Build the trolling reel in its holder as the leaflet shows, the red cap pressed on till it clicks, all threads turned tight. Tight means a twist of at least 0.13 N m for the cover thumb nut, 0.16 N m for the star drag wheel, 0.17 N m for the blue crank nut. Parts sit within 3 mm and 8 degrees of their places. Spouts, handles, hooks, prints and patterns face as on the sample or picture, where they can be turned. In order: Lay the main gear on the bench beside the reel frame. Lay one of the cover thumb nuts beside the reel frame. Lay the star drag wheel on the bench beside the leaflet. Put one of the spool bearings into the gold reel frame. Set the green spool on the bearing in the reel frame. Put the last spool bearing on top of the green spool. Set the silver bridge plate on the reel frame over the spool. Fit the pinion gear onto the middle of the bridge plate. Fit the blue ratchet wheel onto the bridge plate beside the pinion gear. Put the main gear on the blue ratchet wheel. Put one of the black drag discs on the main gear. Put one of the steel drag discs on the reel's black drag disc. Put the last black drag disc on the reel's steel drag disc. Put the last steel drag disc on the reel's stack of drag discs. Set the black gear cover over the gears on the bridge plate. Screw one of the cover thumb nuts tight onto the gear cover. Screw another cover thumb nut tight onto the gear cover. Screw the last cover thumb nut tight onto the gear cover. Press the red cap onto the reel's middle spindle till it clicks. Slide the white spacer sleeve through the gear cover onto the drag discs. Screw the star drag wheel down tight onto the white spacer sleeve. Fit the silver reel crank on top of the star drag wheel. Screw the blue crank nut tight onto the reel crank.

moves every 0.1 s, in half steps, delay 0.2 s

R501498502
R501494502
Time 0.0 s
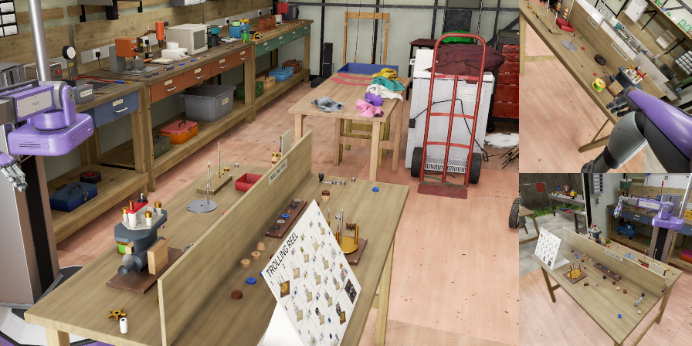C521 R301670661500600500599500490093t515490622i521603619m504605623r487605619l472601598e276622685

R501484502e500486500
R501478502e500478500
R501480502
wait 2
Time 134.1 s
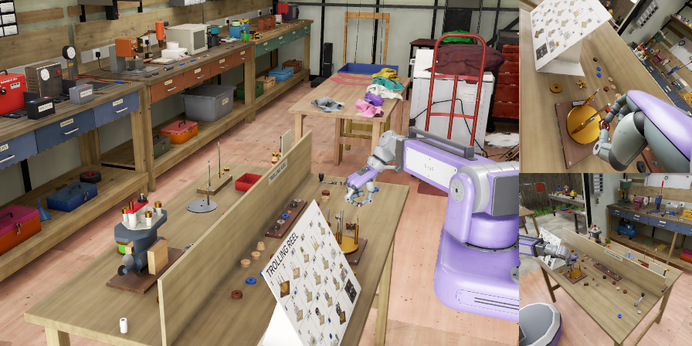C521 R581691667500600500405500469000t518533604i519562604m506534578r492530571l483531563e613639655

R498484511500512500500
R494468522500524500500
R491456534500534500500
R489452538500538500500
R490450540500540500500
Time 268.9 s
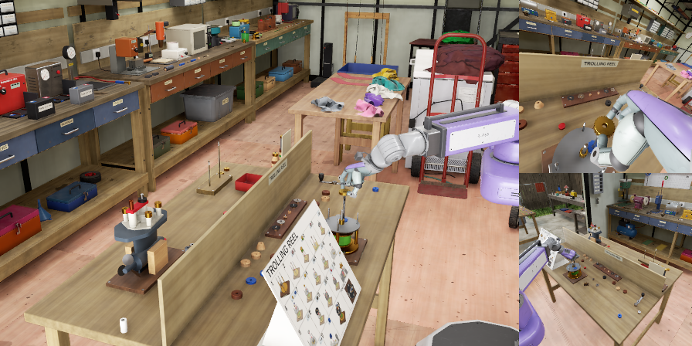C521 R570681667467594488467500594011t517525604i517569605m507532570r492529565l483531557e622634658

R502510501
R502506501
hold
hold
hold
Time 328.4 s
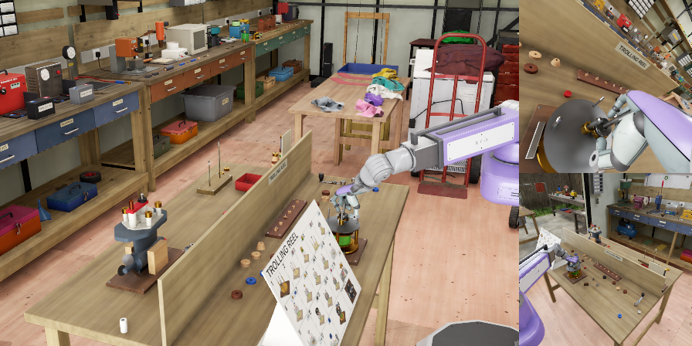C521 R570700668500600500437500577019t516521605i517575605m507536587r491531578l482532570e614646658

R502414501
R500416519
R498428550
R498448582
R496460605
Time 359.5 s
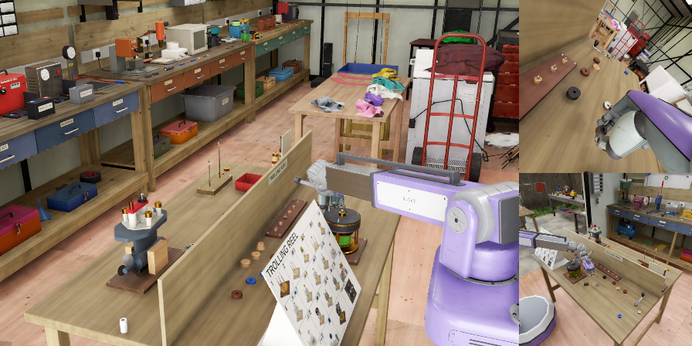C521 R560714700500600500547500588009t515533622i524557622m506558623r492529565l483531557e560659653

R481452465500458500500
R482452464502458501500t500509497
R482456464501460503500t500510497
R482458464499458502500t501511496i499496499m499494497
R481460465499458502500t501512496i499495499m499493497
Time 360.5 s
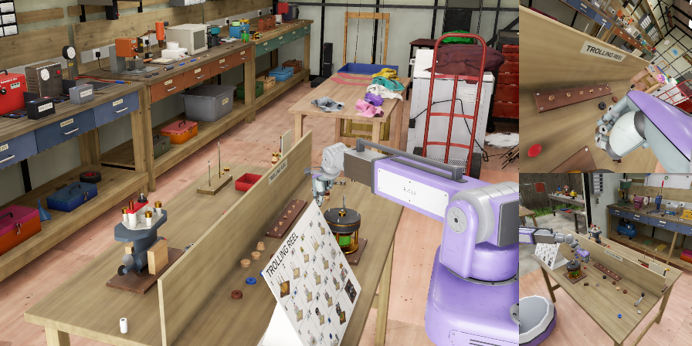C521 R550694682500600500478500597008t515534622i524557622m506558623r492528564l483531557e570641634

R493492465499458502500
R504486474500458500500
R514480480500458500500
R524476484500458500500
R530478485499458502500
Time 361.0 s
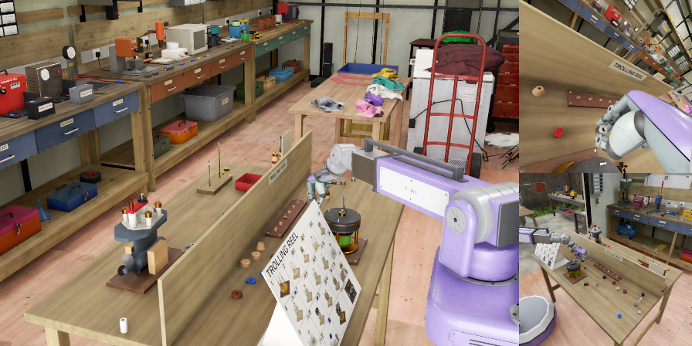C521 R547692674500600500445500583008t515534622i524557622m506558623r492528564l483531557e575639630

R533482487497458501500
R533490487498460499500
R533496487500462500500
R526498488500470500500
hold
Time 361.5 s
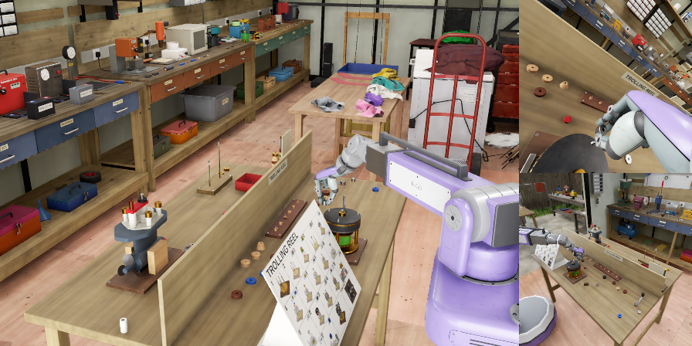C521 R555688671500600500420500559008t515534622i524557622m506558623r492528564l483531557e586636633

hold
hold
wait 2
R503508499
R503516499
R503518499
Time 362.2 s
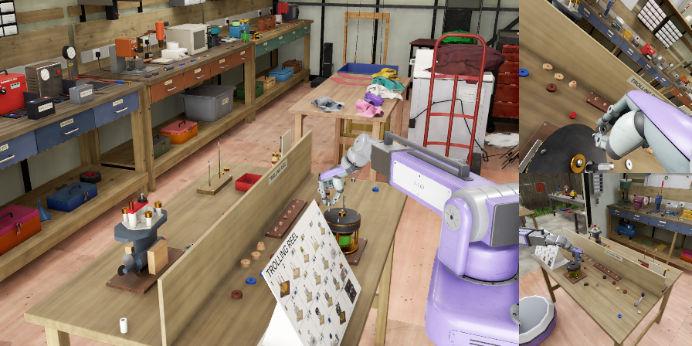C521 R557688669500600500414500551008t515534622i524557622m506558623r492528564l483531557e590636634

R500512500
R500506500
hold
hold
hold
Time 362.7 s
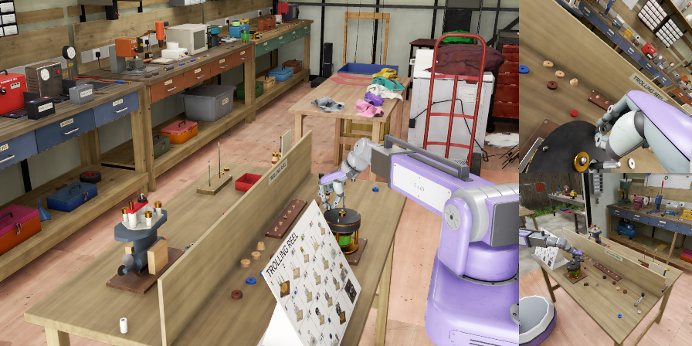C521 R558691670500600500414500551008t515534622i524557622m506558623r492528564l483531557e590639635

R501504498t499508497i499497499m499495497
R501508498
Rt499509497
Rt500510497
Rt500513495i498495498m500493497
Rt500515494i498493498m500492497
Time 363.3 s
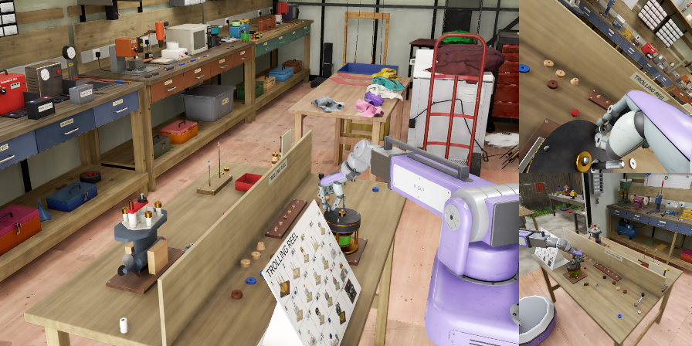C521 R557692669500600500414500551009t515534622i524558622m506557622r492528564l483531557e590640634

Rt500517493i498492497m500491496
R500498500500514500500
R500498500500542500500t500516494
R501498498500566500500i498492498
R501496498501576498500t500510497i499495499m500494498l501500500
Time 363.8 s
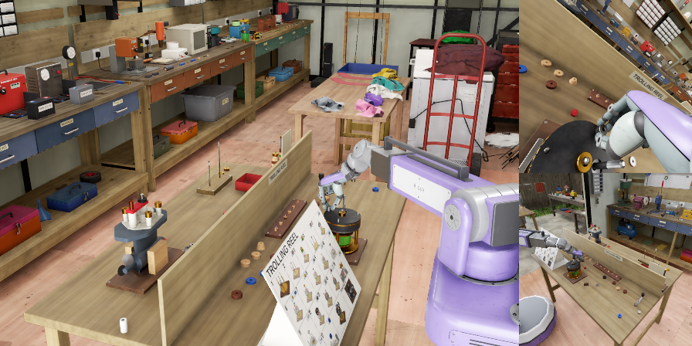C521 R558692669500600499417500556008t515534621i524558622m506557623r492528564l483531557e590640634

R501496498501560498500t500505499i500497500m500497499r500500499
R501496498t500499500i500499500m500499500r500500501l500500501
R501498498500506496500i500502500m500500499r500500501l500500501
R500498500498496487500t500500499i500504500m500500499r499500500
R498498499497492482500t500499499i500501499m500500499r500500499
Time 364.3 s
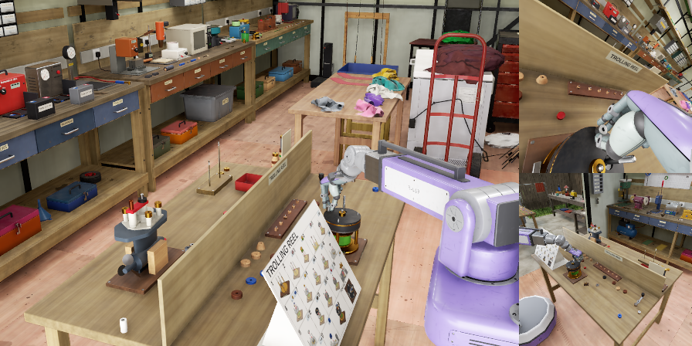C521 R558692669500600500450500586011t515533622i524559622m506559623r492528564l483531557e584639624

R497498501494490478500t500499500i500501500m500501500
R497498498497494482500t500498500i500503500m500502500
R498498499i499501499
R499498497498484496500r500500501l500500501
R500498500491452499500i500499500m500502500r500500503l500500502
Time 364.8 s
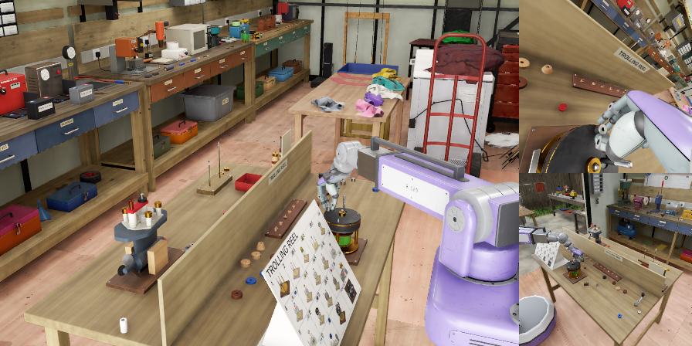C521 R558692669514599497446510584014t515532621i525562622m506560623r492528565l483531557e579637626

R502498501487424502500t500503501i500501501m500497500r499503513l500501514
R502498501486412503500t500504501i500497501
R500498500488426504500i500499501m500496500
R500500500493456503500t500504500i500497500m500501500
R499500497499506502500t501504499i499500500m500498499
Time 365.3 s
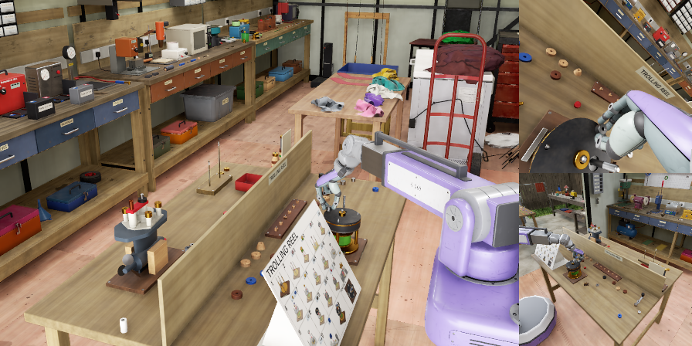C521 R558692669516599498413515547013t515533622i524562623m506560623r492531577l483531569e583636635

R501500498508562498500t501510496i499498499m500495498r500499497l500500499
R499500497515600498500t502513495i499495499m500492497r500499496l501499496
R499498497518614497500t502514495i499494499
R498498496520616498500t502514495i499493499m499492497r500499496l502499496
R497498498521616496500r500499496l502500496
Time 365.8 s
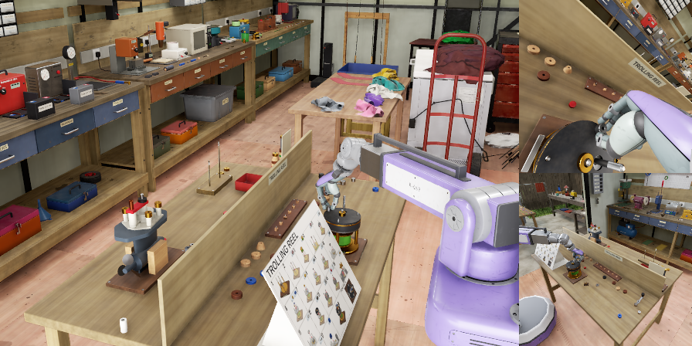C521 R558692669516599497433513573010t514535622i524562623m507559623r492531576l483531567e582636632

R498498499521616496500t503513495r500499496l501500496
R497498501521618496500r500499496l501499496
R499498502521618496500t504512495m500495497r500499496l500500497
R498498503519616495500
R498498503519616495500m500496498r500499496l500500498
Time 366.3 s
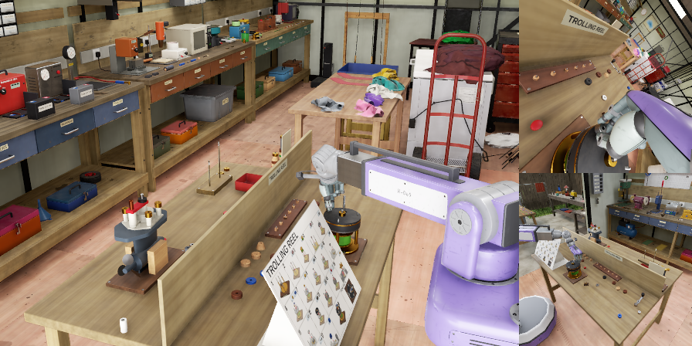C521 R558692669515599496515501599008t514536621i524561623m506557622r492530572l484530562e563639621

R499498502519616495500
R501498503517618494500t505513495r500499496l500500498
R501498503517618494500
R502496504515594495500
R502496504509552496500r500500497l500501499
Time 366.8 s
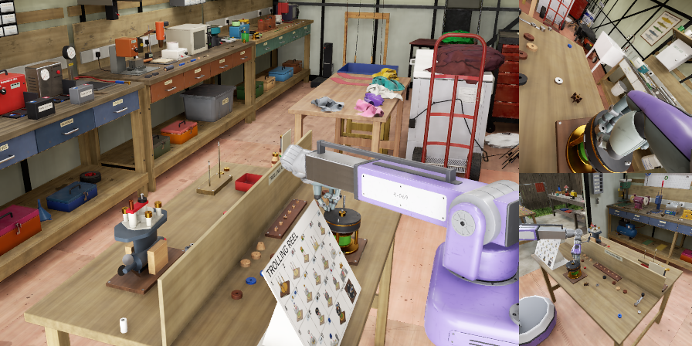C521 R557692669514599497594487532008t513536621i524561623m506557622r492528567l483530558e541643635

hold
hold
hold
R502498501500502500500t503507498i499497499m500498499
R502498501500498500500t500501500i500501500m500501500r500500501
R502498501495460501500t500499500
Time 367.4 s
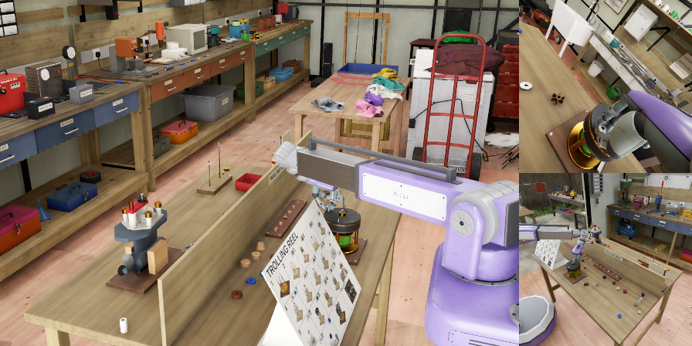C521 R557692669515599498599485500008t513536621i524561623m506557622r492528564l483531556e536644646

R503498499487418502500t500499500m500501500
R503498499485390502500t501499500i500501500m500501500
R500498500485386502500t501499500m500502500r500500499
R500498500484384504500t500497500i500504500m500503500
R501498498484384504500i500503500m500503499
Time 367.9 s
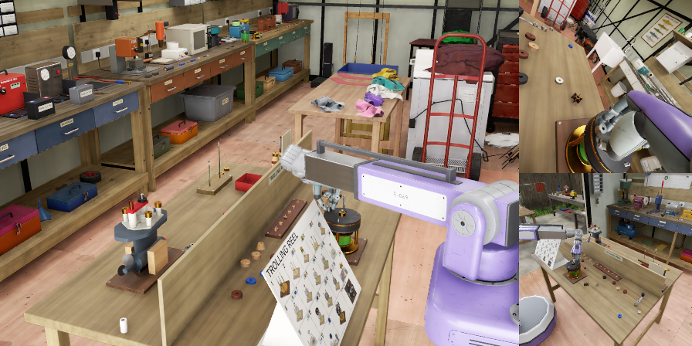C521 R557692669515599497585489552012t513534621i524563623m505559623r492528565l483531556e541643635

R501498498484384504500i500502500
R501498498484384504500t500500499
R501498498484384504500t501500500m500501500r500500502l500500502
R503498499483386506500m500501501r500500503l500499503
R502498501483386506500l500500503
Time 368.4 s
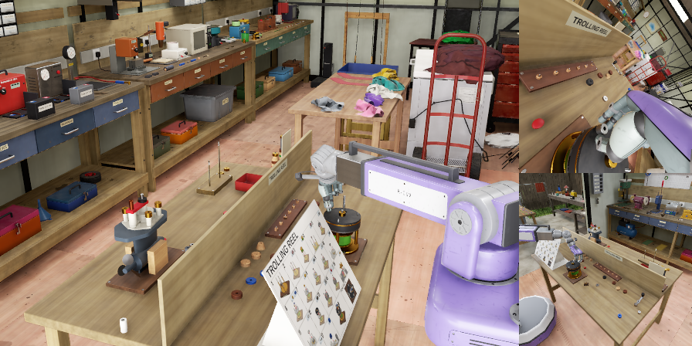C521 R557692669517599496503503600018t513531621i524565623m505563622r492528565l483531556e562639621

R502496501483386506500t501500501i500498500m501503501r499503511l499502513
R501496503481384508500t501503501i500495500
R499496502481390508500m501502500r499503508
R499498502487424506500t501505500i500495499
R500498500493472503500t501501499i500501500m500499500
